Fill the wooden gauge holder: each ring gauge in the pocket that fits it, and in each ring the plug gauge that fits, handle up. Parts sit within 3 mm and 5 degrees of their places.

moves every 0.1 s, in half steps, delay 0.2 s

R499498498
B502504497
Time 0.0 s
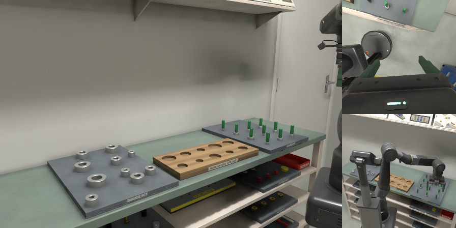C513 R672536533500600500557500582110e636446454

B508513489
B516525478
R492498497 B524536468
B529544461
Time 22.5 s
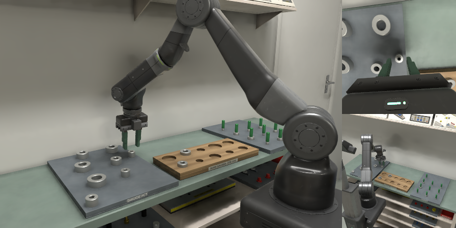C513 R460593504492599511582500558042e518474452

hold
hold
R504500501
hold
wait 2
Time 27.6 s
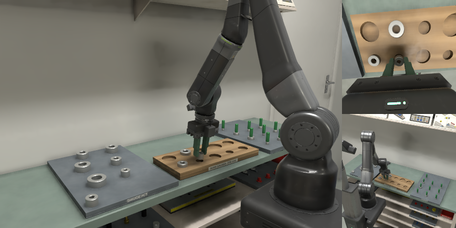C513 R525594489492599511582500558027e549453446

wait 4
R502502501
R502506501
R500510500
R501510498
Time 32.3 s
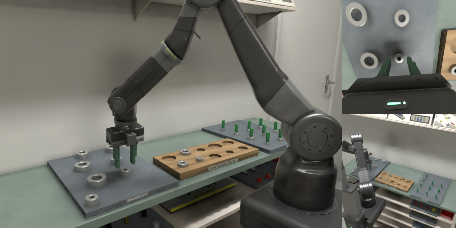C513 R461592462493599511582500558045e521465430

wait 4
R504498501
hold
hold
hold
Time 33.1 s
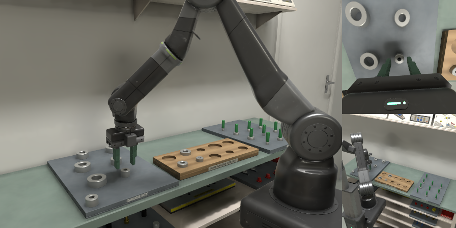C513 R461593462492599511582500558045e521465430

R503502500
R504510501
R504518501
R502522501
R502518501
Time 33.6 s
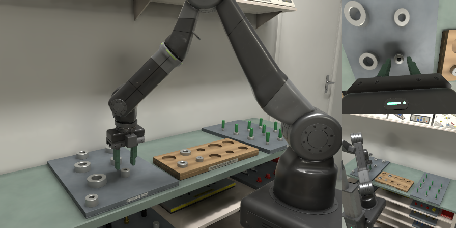C513 R461594462492599511582500558045e520466430

R503512500
hold
hold
R503498500499500502472
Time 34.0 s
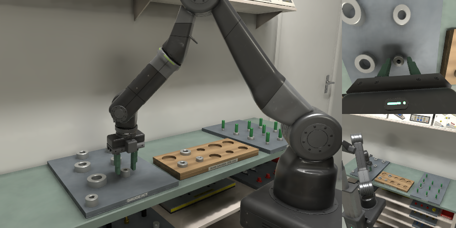C513 R461598462493599511582500558045e518468430

hold
hold
hold
hold
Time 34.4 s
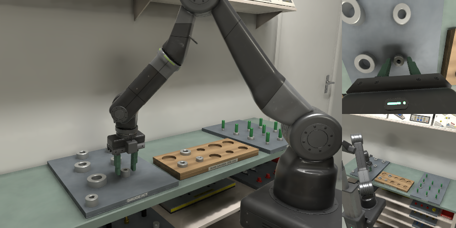C513 R461598462492599511582500558045e518468430

hold
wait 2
R503488500
R504476501
R514464505
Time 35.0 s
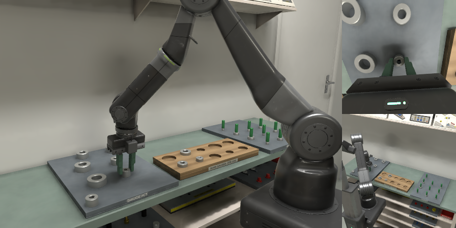C513 R461598462492599511582500558030e518467430

R530458514
R554466528
R575480539
R591492545
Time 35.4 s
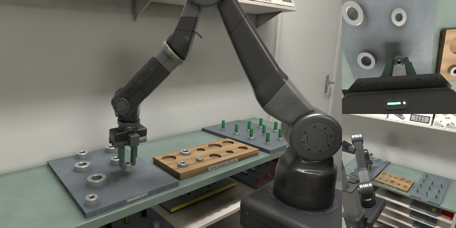C513 R465591464492599511582501558030e526462431

R597496547
R599498548
R600498549
R600500549
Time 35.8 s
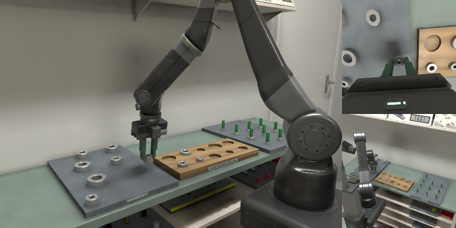C513 R484589474491599510582501558030e536457436

R597498549
R597498549503500500500
R599498548
R599498548
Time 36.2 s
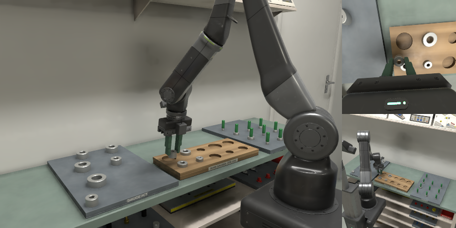C513 R505589485491599511582501558030e545453442

R597498549
R597500549
R597500549
R596498548
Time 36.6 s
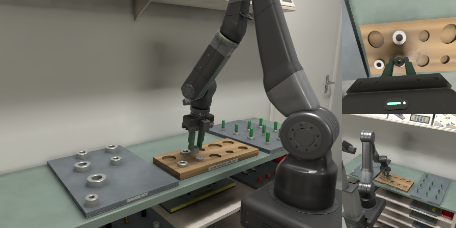C513 R526590495491599511581501558030e554452448

R594498547
R585500543
R574504538
R556512528
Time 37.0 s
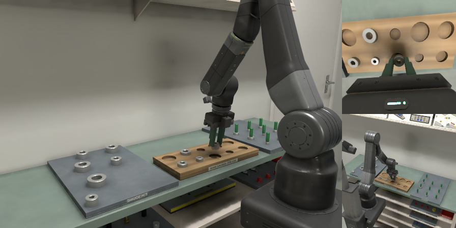C513 R546590505491599511582501558030e563451454

R541518519
R520518509
R507514505
R500506500
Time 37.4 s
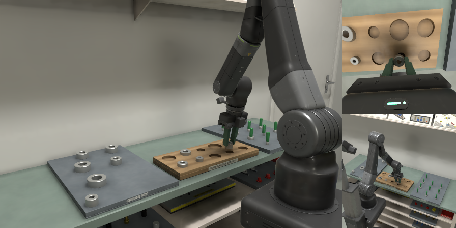C513 R557593511491599511582501558030e565453460

hold
hold
hold
hold
R497500498
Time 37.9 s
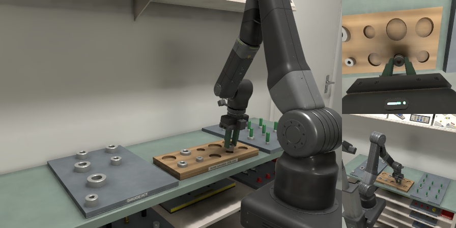C513 R557594511492599511582500558030e565454461

hold
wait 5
R501500498
R501506498
R500510497
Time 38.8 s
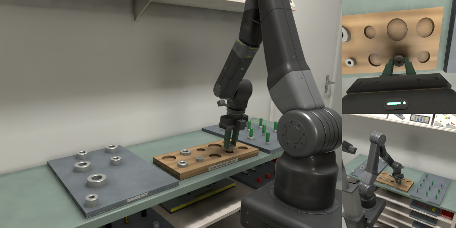C513 R557594511492599511582500558030e565454462

R500510497
R501508498
R501508498
R501510498
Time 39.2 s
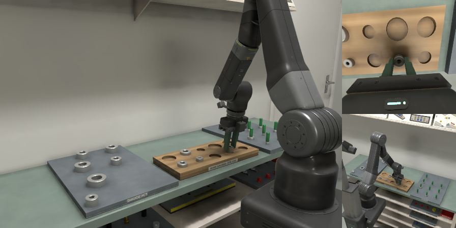C513 R557597511492599511582500558030e563455464

R500510497
R500508497
hold
hold
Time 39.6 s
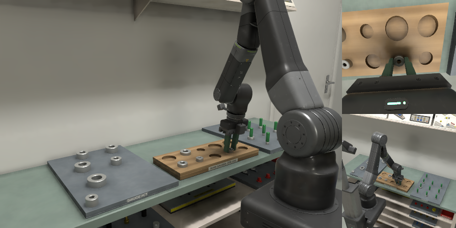C513 R557599511492599512582500558030e563456466

R501498498
hold
hold
hold
R498500499500500500510
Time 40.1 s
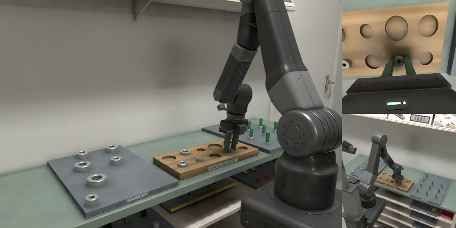C513 R557599511492599511582500558030e563456466

hold
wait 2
R501494498
R502486497
R498474496
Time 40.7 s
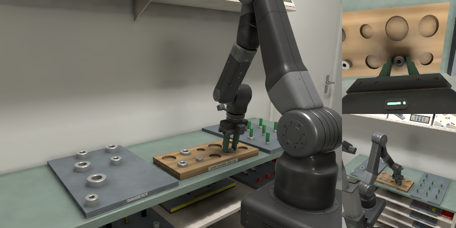C513 R557599511492599511582500558040e563456465

R486462495
R467458491500500500514
R439466486
R413480480
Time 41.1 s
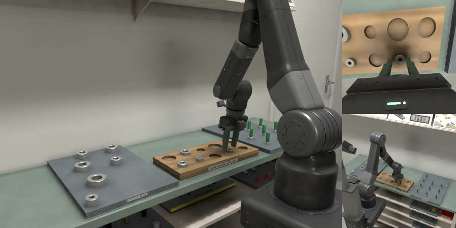C513 R555593510492599511582500558040e564453458

R399492477
R393498475
R391500474
R392500472
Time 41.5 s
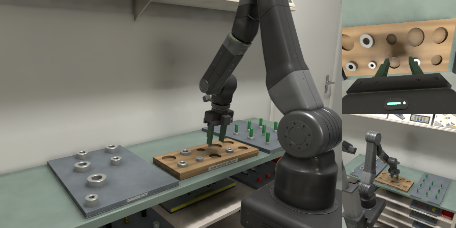C513 R536589506492599511582500558054e556453453

R391498474
R393500475
R393500475
R393500475
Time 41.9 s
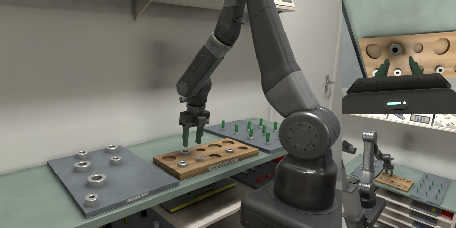C513 R510589500492599512582500558054e545456450

R393498475
R393498475
R393498475
R393500475
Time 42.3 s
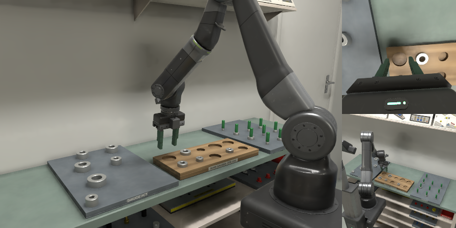C513 R489589496492599511582500558054e534460447

R394500476
R400498475
R410498478
R424502483
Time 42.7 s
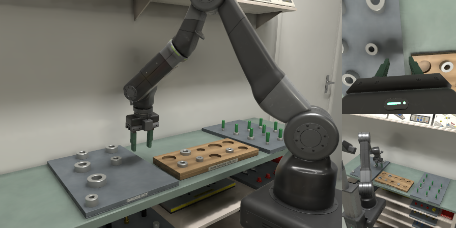C513 R466589491492599511582500558054e522467444

R440510487
R460514491
R479514495
R494510498
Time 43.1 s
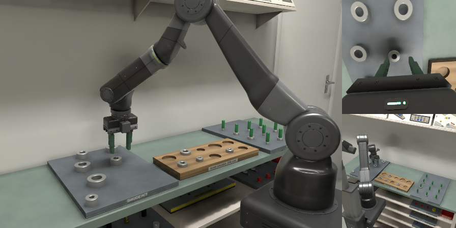C513 R450591487492599511582500558054e514474443

hold
R503500500
hold
hold
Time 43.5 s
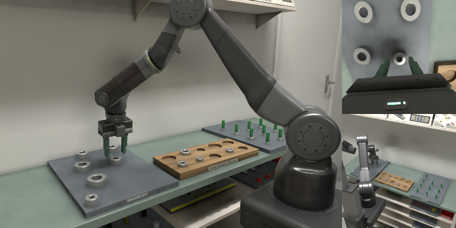C513 R448593487492599511582500558054e513475443

hold
hold
R504496501
R506496502
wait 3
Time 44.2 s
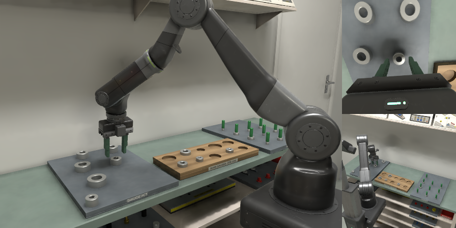C513 R449593487492599511582500558054e513474443

R503504500
R503510500
R503518500
R503522500
R503520500
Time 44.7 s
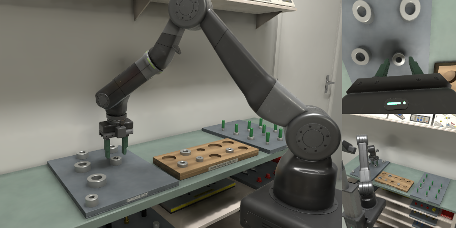C513 R449595487492599511582500558054e512476443

R503512500
hold
hold
R503498500500500500472
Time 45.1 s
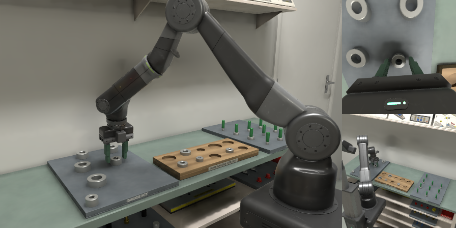C513 R449598487492599511582500558054e511477444

hold
hold
hold
hold
hold
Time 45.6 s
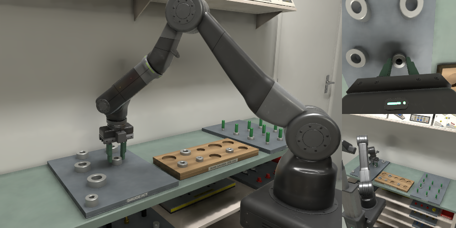C513 R449598487492599511582500558039e511477444

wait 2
R502488501
R504476501
R515464503
R530458506
R556466515
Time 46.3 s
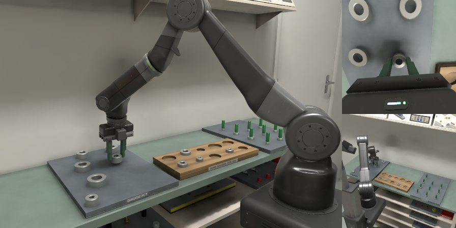C513 R450594487492599511582500558039e513475443

R583480522
R598492528
R602496528
R605498528
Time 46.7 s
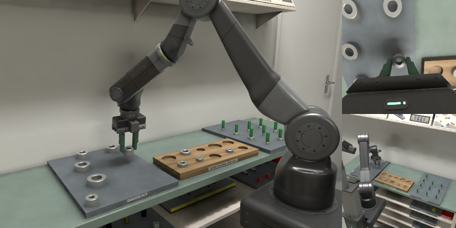C513 R468590493492599511582500558039e523467445

R605496528
R605496528
R605498528
R605498528
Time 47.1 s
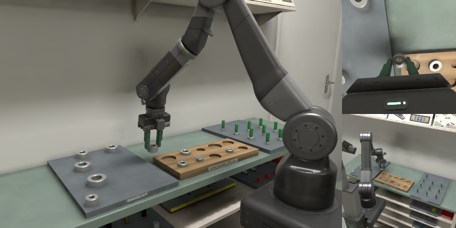C513 R487590498491599511582501558039e534461449

R605498528
R605498528
R605498528
R605498528
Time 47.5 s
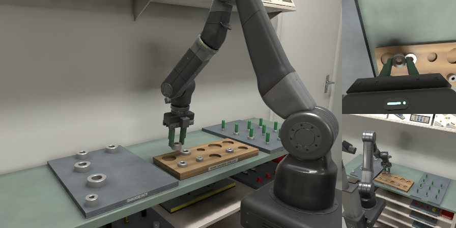C513 R509590504491599511582501558039e544457452

R605498528
R605498528
R604496530
R604498530
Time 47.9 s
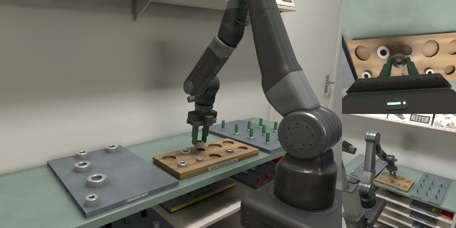C513 R532590510491599511581501558039e555454456

R604498527
R602498526
R599498526
R590500525
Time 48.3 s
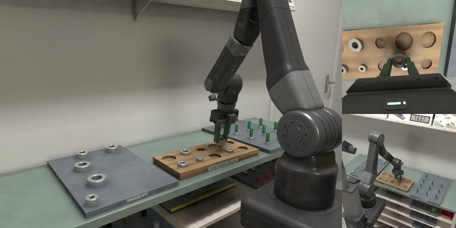C513 R554590517491599511581501558039e565453461

R577502523
R559510517
R542516510
R522518503
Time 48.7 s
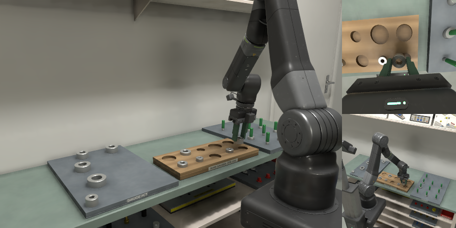C513 R570591521491599511581501558039e573454465

R507514500
hold
hold
hold
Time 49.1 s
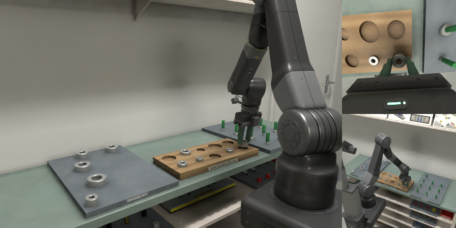C513 R573594522492599511582500558039e573456469

hold
hold
R497498498
hold
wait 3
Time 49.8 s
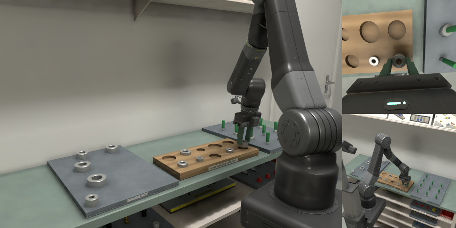C513 R573594522492599511582500558039e573456469

hold
R500498497
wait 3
R500500497
R500506497
R500508497
R500508497
R500508497
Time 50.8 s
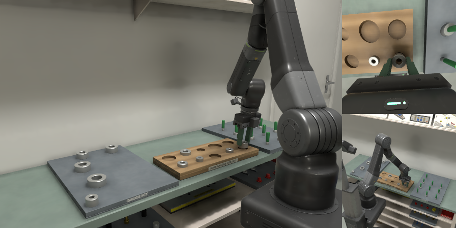C513 R573596522492599511582500558039e573457470

R501510498
R501510498
R500510497
R500506497
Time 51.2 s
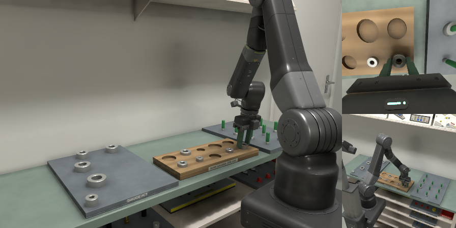C513 R573598522492599511582500558039e572458472

hold
hold
R500498497
hold
hold
hold
R500498497500500500510
R500498497500500500509
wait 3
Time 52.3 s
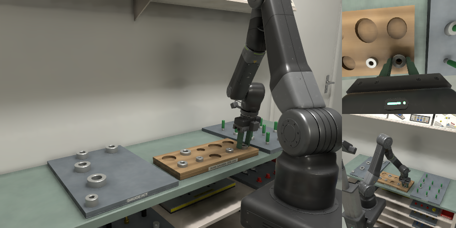C513 R573599522492599511582500558045e572458473

hold
R500496500
R501488498
R497474498
R487460498
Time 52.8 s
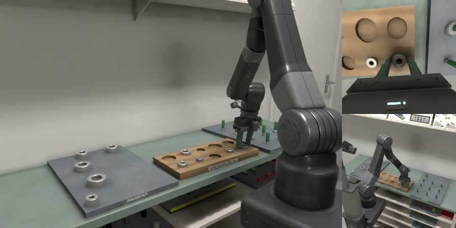C513 R573598522492599511582500558048e572458472

R465456497500500500516
R436466496
R412480496
R396492495
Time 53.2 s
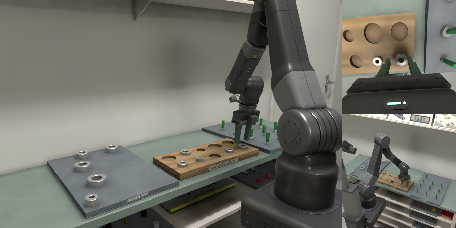C513 R568590522492599511582500558048e570454464

R389498495
R389500495
R389500495
R390498496
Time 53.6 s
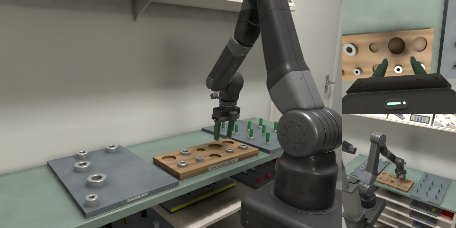C513 R545589521492599511582500558064e560455462

R389498497
R390498496
R389500495
R389498495
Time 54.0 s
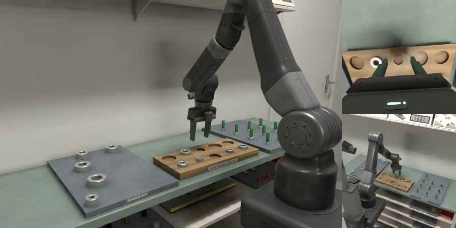C513 R521589521492599511582500558064e548459461

R390498496
R390498496
R390498496
R390498496
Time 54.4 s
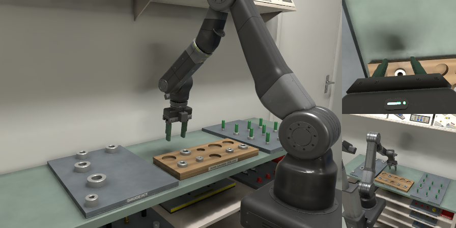C513 R497589520492599511582500558064e536464460

R392500497
R392500497
R390498496
R390498496
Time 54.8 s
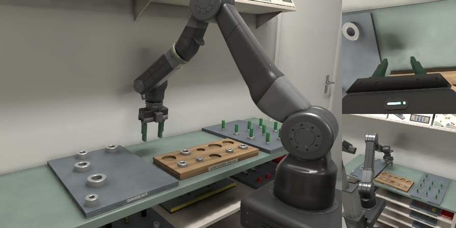C513 R471589519492599511582500558064e524472460

R397498496
R409500497
R422502499
R438510498
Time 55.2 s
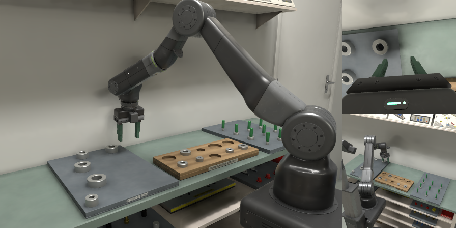C513 R450589519492599511582500558064e513483460

R460514498
R478514499
R493510500
hold
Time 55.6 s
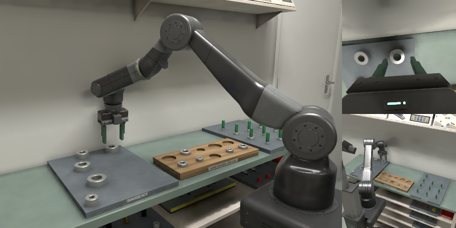C513 R438591518492599511582500558064e506490460

hold
hold
hold
hold
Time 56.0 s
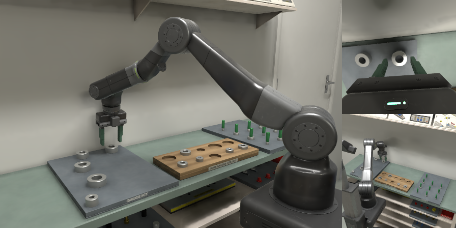C513 R438593518492599511582500558064e506491460

R504498501
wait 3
R503504500
R503510500
R503518500
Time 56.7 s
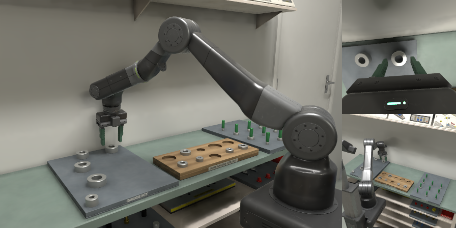C513 R438593519492599511582500558064e506491460

R503522500
R503518500
R503512500
hold
